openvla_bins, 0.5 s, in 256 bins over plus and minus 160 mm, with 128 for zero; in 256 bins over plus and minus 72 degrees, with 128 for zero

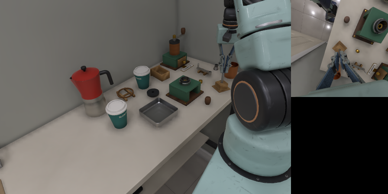R 343 -126 845, 10 79 60, -97 -5 22, 6. Base. Camera 543, -10 -80 -59

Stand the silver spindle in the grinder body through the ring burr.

117 89 97 127 124 125 0 128 128 128
